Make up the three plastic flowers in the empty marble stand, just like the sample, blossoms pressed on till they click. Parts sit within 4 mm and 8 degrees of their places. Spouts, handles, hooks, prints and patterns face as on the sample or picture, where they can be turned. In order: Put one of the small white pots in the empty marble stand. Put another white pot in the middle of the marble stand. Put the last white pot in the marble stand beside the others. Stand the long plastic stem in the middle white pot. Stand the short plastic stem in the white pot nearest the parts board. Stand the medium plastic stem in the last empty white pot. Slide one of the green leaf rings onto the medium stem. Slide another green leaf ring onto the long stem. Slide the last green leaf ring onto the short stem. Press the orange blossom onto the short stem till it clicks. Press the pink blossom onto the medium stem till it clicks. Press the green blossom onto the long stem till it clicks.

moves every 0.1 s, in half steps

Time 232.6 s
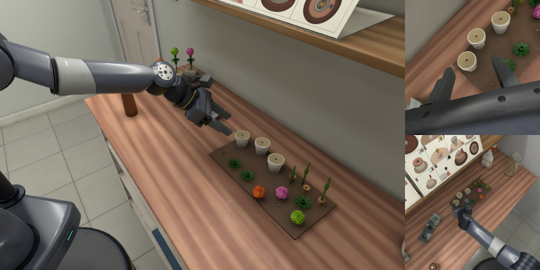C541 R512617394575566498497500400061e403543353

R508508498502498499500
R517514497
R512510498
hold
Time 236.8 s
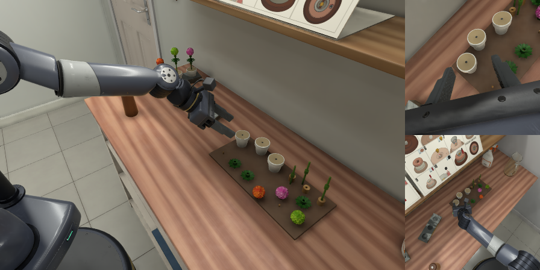C541 R514619394575566498498500400061e405544354

hold
hold
hold
R487492498
R476484495
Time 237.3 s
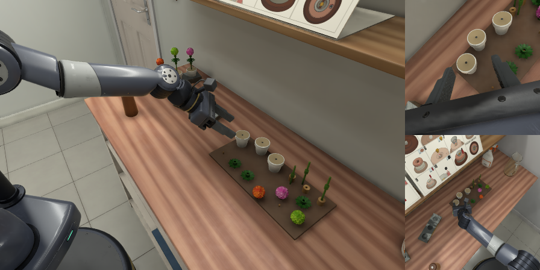C541 R514619394575566498498500400061e405544353

R476484493
R484494493
R502506495
R514514497
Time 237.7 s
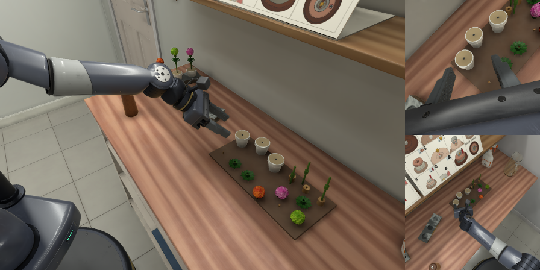C541 R511618393575566498498500400061e403542352

R512510498
R503502498
hold
hold
R491490500
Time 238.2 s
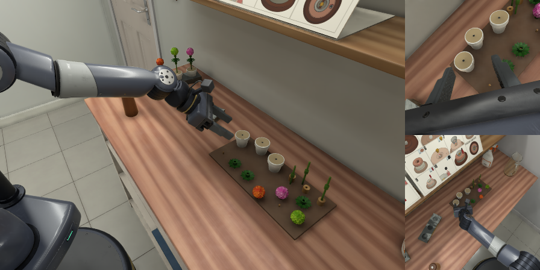C541 R513620393575566498498500400061e404543353

R486482503
R492486507500498500500
R505498504
R514508501
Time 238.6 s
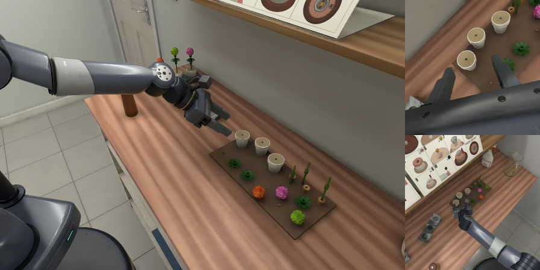C541 R512618394575566499498500400061e403542353

R518512499
R513508499
R503502498
hold
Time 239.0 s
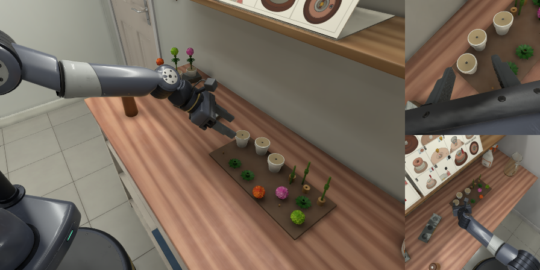C541 R515620394575566499498500400061e406544354

hold
R490490499
R481482499
hold
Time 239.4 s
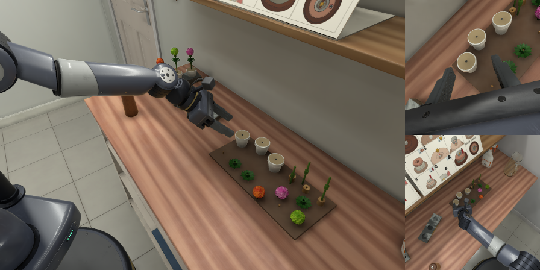C541 R513618394575566499498500400061e404543353

hold
R509506500
R515512498
R511510499
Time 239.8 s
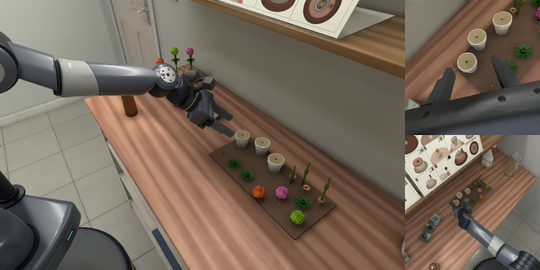C541 R514619394575566499498500400061e405544353

R503502498
hold
hold
R496506505500502500500
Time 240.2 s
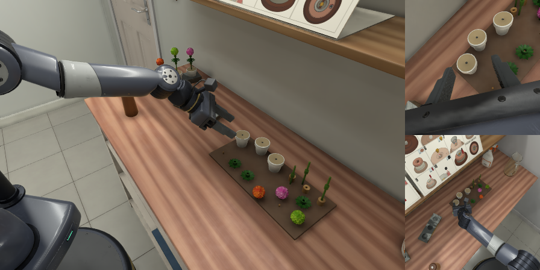C541 R515620394575566499498500400061e406544354

R494516515
R500528521
R511536519499500498497
R525538511
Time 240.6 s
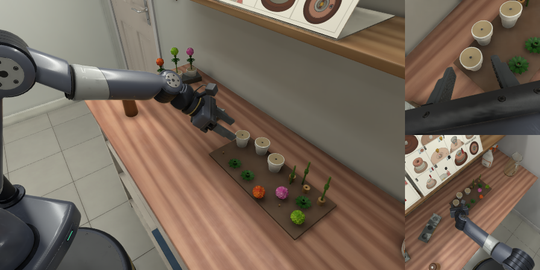C541 R516626398576566498497500400059e409547357

R536536503
R537532496
R530526497
R521516500
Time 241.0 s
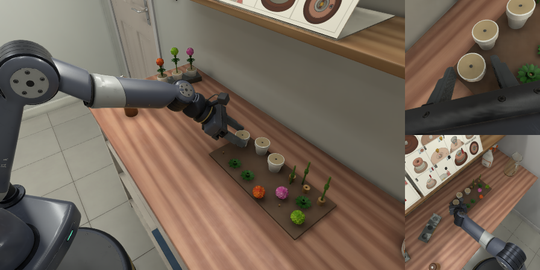C541 R524634398576565498497499400058e416553360

R512508498
R505502497
hold
hold
R497498499500500500481
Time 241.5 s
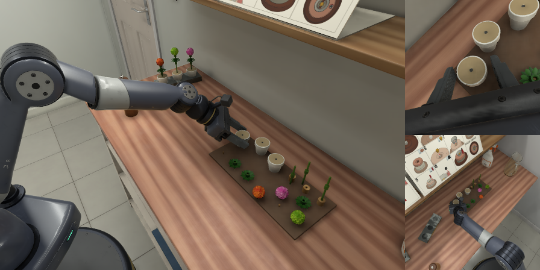C541 R525634398576565498498499400058e417555360

hold
hold
R499498498
hold
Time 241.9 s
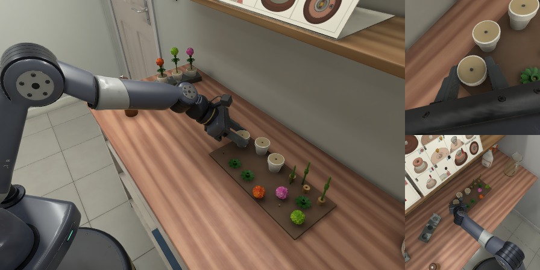C541 R525635398576565498498499400042e417555360

hold
R499496498
R499486498
R497474502499498498500
R485466518500490491500
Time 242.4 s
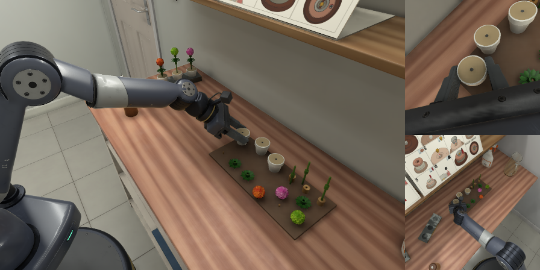C541 R525631399576564499499499400042e416554360

R473466538499482482500
R464472550498476480500
R459480557497470481500
R459486557497466486500
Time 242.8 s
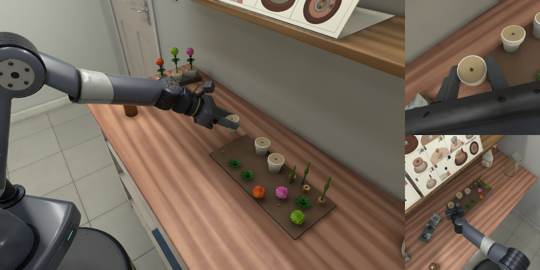C541 R517626410583553514519496402042e410549360

R459492557498466488500
R459492555500466491500
R458494553500464496500
R459494550504464500500
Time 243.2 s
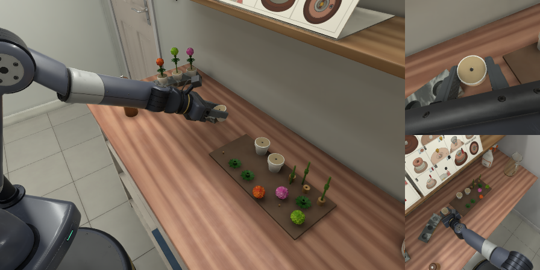C541 R508625422580549535543494410042e406547359

R459496550508466507500
R461498549510470510500
R465496544510474510500
R461496545509472511500
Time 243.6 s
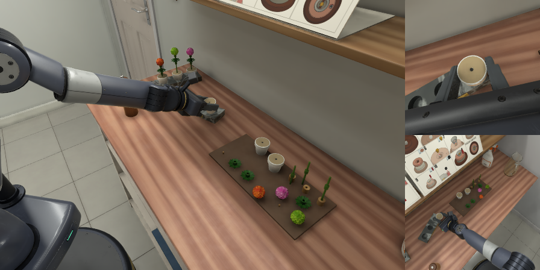C541 R500625433566551555562504421042e405546359

R457496547504468511500
R455496550498466508500
R455496550491466505500
R453498551488468502500
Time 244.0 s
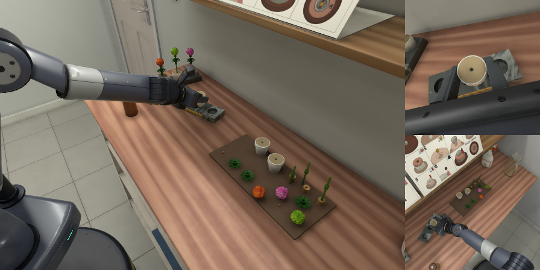C541 R492624442550555567577507437042e405546359

R450500555483468503500
R447502557482472501500
R447504557484478500500
R455506550488486500500
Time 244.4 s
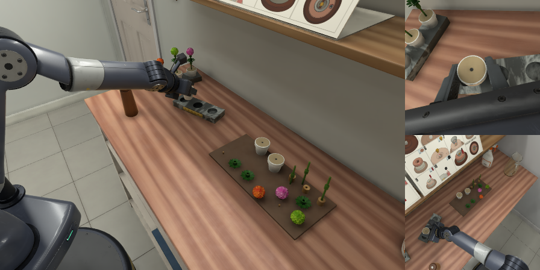C541 R479626457534565568589500455042e404548364

R469510535
R485508518
R493502504
hold
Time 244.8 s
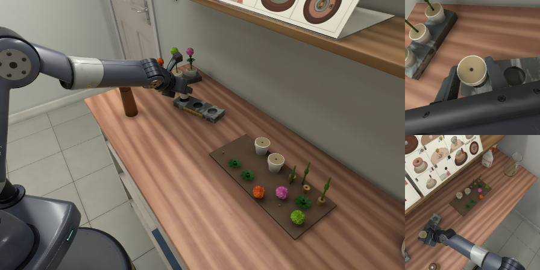C541 R476627460534566567589500455042e403549367

hold
hold
R500508500
R500518500
R500524500
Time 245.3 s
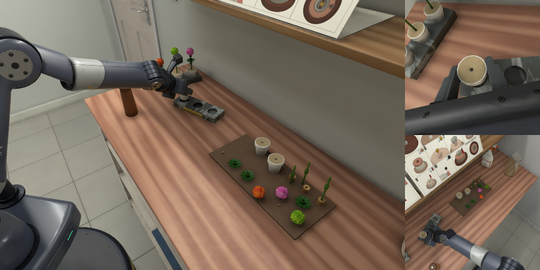C541 R476629460534566567590500455042e404549368

R499522498
R497518499
R499514498502498499512
hold
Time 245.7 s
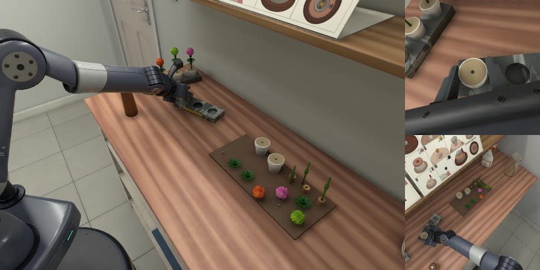C541 R476633460534565568590500456044e405551369

R499506498
hold
hold
hold
R499482498
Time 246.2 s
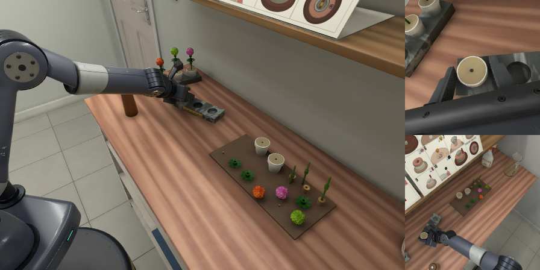C541 R476634460534565568590500456054e405551369

R501462497
R505440488500502500500
R512430473500504500500
R528434448500506500500
